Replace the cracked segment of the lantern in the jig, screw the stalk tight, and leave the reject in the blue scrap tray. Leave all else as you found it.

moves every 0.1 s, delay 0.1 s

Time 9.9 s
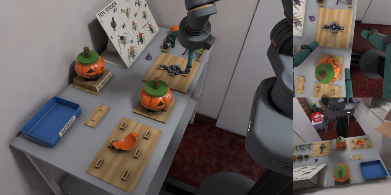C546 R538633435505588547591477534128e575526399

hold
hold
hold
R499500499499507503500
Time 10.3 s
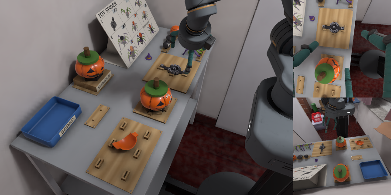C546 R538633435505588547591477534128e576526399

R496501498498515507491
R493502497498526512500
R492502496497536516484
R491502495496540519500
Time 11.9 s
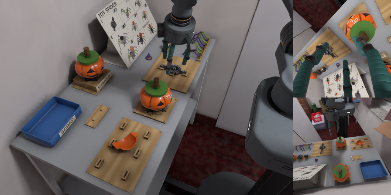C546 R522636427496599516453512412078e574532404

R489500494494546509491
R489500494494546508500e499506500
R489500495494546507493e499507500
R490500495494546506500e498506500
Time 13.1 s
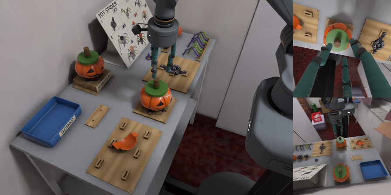C546 R508638419496600505454494589058e564539406

R491504495496543499500e487511503
R493503496497532499500e491507502
R495502498498521500500e494505502
R498501499499510500500e498502501
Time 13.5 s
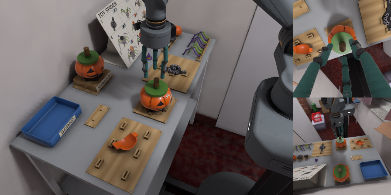C546 R504639418500600501509499600055e559544407

hold
hold
R503505498500502500495
R506511497500504500487
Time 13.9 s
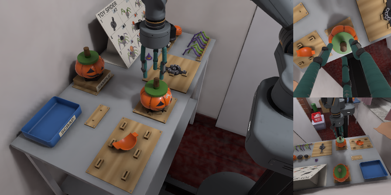C546 R504640417500600500515500599055e558545407

R507519497500504501500
R505523499500503501492
R503521499
R500515499
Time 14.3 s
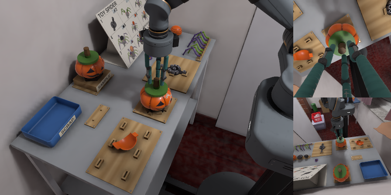C546 R507648416500600500520500598040e559547406

R500508500
hold
hold
R500500500500500500460
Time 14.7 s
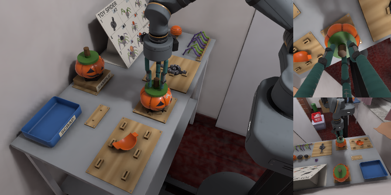C546 R507651416500600500520500598040e558549406

R500500500
hold
hold
hold
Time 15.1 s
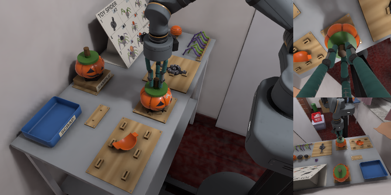C546 R507651416500600500520500598025e558549406

hold
hold
hold
hold
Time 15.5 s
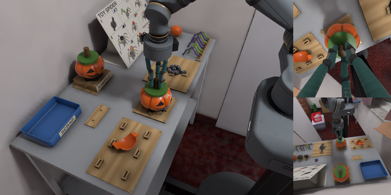C546 R507651416500600500520500598024e558549407

hold
R500500500500477500500
R500500500500453500500
R500500500500446499500
R500500500500446499500e499500500
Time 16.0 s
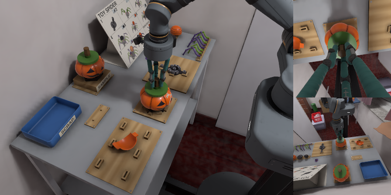C546 R507651416500600500475500597024e557548407

R500500500500445500500
R501500500500445500500
R500500500501445500500
R500500500501446499500
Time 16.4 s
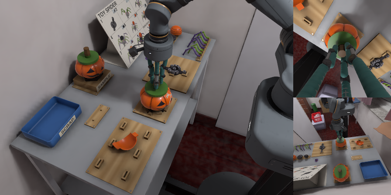C546 R507651416500600500411500546024e557547407

R500500500500446499500
R500500501500445500500
R500500500500445500500e500498501
R500499500501446500500
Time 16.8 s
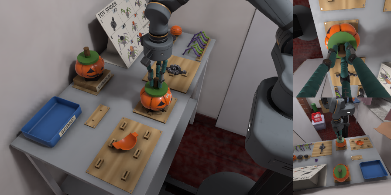C546 R507651416500600499406500465024e555545407

R500499500501446500500
R500500500500445500500
R500500500500445500500
R500500500501445500500e500499499
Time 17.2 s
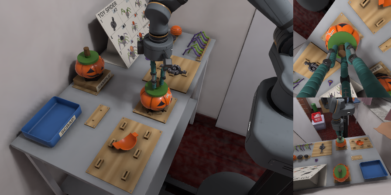C546 R507651416500600500463500407024e555544407

R500500500500446500500
R500500500500446500500
R500500500500445500500
R500500500500445500500
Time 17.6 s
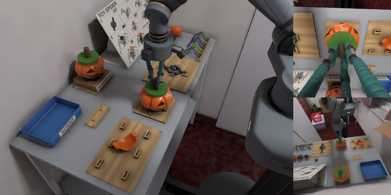C546 R507651416500600500544500410024e554543407

R500500500500446500500e502500500
R500499500500446500500
R500499500500445500500
R500500500500445500500
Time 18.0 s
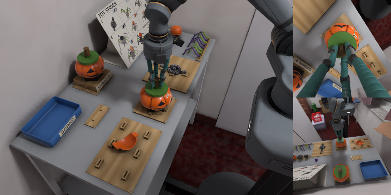C546 R507651416500600500596500473024e554543408

R500500499500446500500
R500499500500446500500
R500499500500445500500
R500499500500449500510e502500500
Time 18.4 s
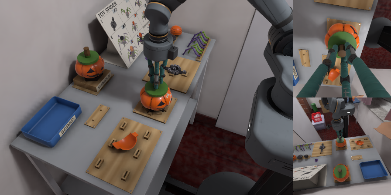C546 R507651416500600500585500553024e553542407

R500500499500467500508
R501500500500489500500
R500500501500519500500
R500500500500543500500
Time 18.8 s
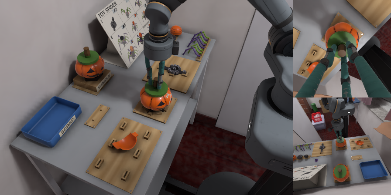C546 R507651416500600500561500579033e553542407

R500500500500553500500
R500500500500555500500
R500500500500555500500e502504500
R500500500500554500500
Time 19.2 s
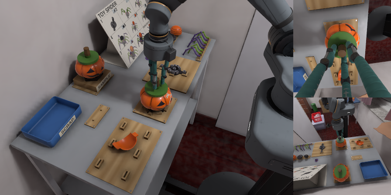C546 R507651416500600500599500511033e553542407

R500500500500554500500
R500500500500555500500
R499500500500555500500
R500500500500555501500e503503500
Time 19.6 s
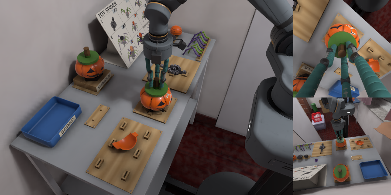C546 R507651416500600500575500434033e554543407

R500500500500554501500
R501500500499554500500
R500500499499554500500
R499500500500555500500e504503500
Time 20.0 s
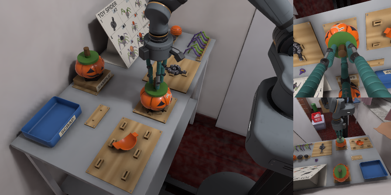C546 R507651416500600500501500400033e554544407

R500500500500555500500
R501500500500555501500
R500500500500554501500
R500500500500554500500
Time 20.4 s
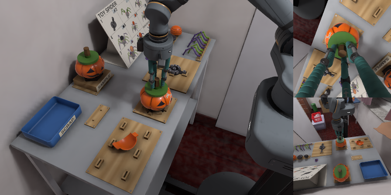C546 R507651416500600500426500432033e555545407

R500500500500555500500
R500500500500554500500
R500500500500554500500
R499500500500554500500
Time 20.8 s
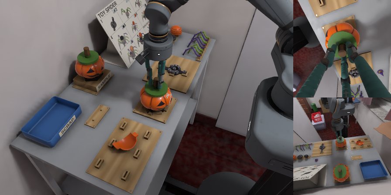C546 R507651416500600500400500509033e555545407

R500500500500555500500
R500500500500555500500
R500500500500554500500
R500500500500554500500
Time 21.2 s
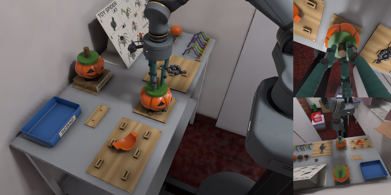C546 R507651416500600500440500580033e556546407

R500500500501555500500
R500500500501551500467
R500500500500533500500
R500500500500514500500
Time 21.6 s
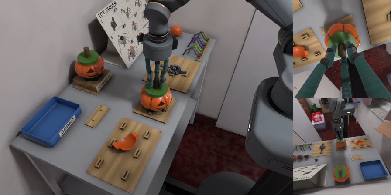C546 R507651416500600500513500599031e556546407

R500500500500504500500
hold
hold
hold
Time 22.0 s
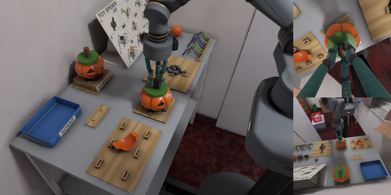C546 R507651416500600500520500598025e556547407

hold
R500500500500477500500
R500500500500454500500
R500500500500446500500
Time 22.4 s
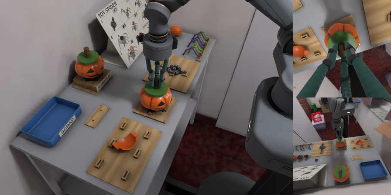C546 R507651416500600500496500600024e556546407

R500500500500446500500
R500500500500445500500
R500500500500445500500
R500500500500445500500
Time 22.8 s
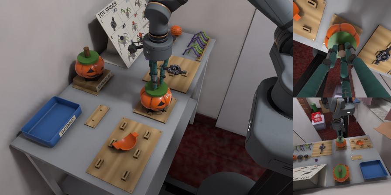C546 R507651416500600500423500564024e555544407

R500500500500445500500
R500500500500446500500
R500500500500446499500
R500500500500446499500
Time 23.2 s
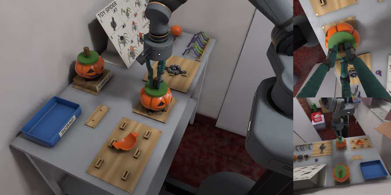C546 R507651416500600500401500486024e554543407

R500500500500445500500
R501500500500445500500
R500500500500445499500
R500500500500445499500e507510500
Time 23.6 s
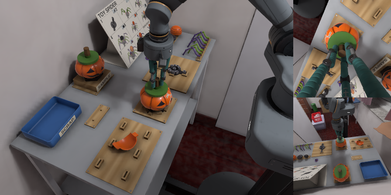C546 R507651416499600500444500417024e553541407

R500500500501446500500
R501500500500446501500
R500500500500445500500
R499500500501445499500
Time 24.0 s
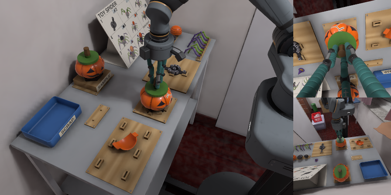C546 R507651416499600499524500403024e555543407

R500500500501445500500
R500500500500445500500e501500500
R500500500500446500500
R500500500500446500500
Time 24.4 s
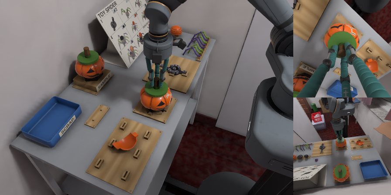C546 R507651416500600500588500453024e554543408

R500500500500445500500
R500500500500445500500
R500500500500445500500
R500500500500446500500e500501500
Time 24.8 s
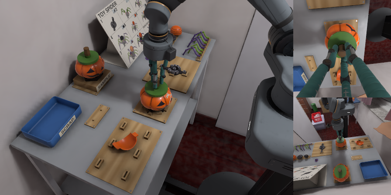C546 R507651416500600500594500535024e553542407

R500500500500449500510
R500500500500466501508
R500500500500490501500
R500500500500519500500
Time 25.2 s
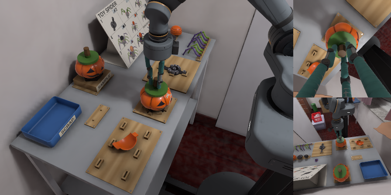C546 R507651416500600500557500582032e553541408

R500500500500543500500
R500500500500553500500
R500500500500555500500e501503500
R500500500500555500500
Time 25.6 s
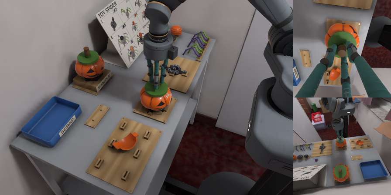C546 R507651416500600500595500532033e553541407

R500500500500555500500
R500500500500555500500
R500500500500554500500e503503500
R500500500500554500500
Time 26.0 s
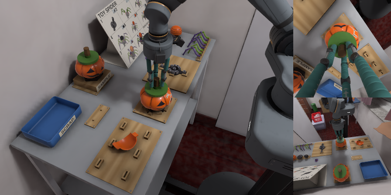C546 R507651416500600500587500451033e553542407

R500500500500555501500
R500500500500555501500
R500500500499554500500
R500500500499554500500e504504501
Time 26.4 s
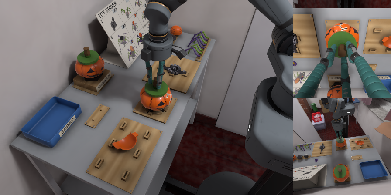C546 R507651416500600500522500402033e554543407

R500500500500555500500
R500500500500555500500
R500499500500555501500
R500500500500554500500
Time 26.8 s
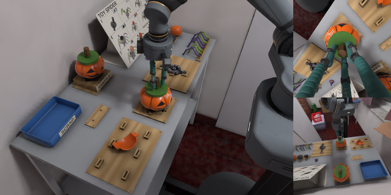C546 R507651416500600500442500419033e555544407

R500500500500554500500
R499500500500555500500
R500500500500555500500
R501500500500554500500
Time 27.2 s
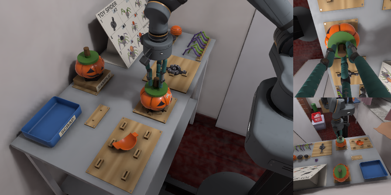C546 R507650416500600500401500489033e555545407

R500500500501554500500
R500500499501554500500
R500501500500555500500
R500500501500555501500
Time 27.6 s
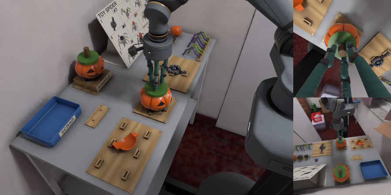C546 R507651416500600500425500566033e555545407

R500500501500554501500
R500500499500554500500
R500500499500551500467
R499500500500533500500
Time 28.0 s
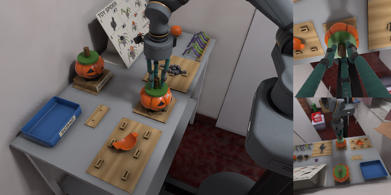C546 R507651416500600500498500600032e556546407

R500500501500514500500
R500500500500504500500
R500500500500501500500e507512497
Re508512498
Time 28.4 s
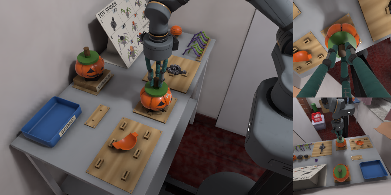C546 R507651416500600500520500598025e556546407

hold
hold
R500500500500477499500
R500500500500453500500
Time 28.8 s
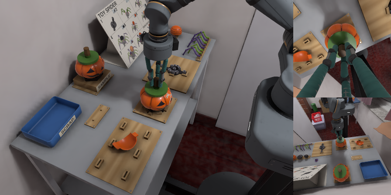C546 R507651416500600500516500599024e558549407

R500500500500446500500
R500500500500446500500
R500500500500445500500
R500500500500445500500e500499500
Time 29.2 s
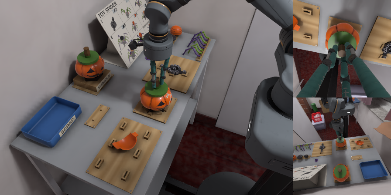C546 R507651416500600500438500579024e557547407

R500500500500446500500
R500500500500446500500
R500500500500445500500
R500500500500445500500
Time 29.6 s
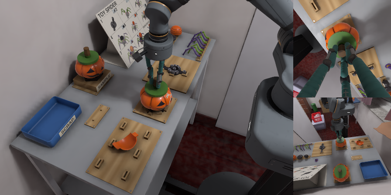C546 R507651416500600500400500507024e556546407

R500500500500445500500
R500500500501446500500e499499500
R500500500501446500500
R500500500500446500500
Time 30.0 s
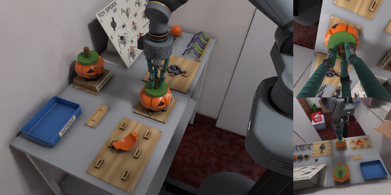C546 R507650416500600500428500430024e555544407

R500500500500445500500
R500500500501445500500e499499499
R500500500501446500500
R500500500500445500500
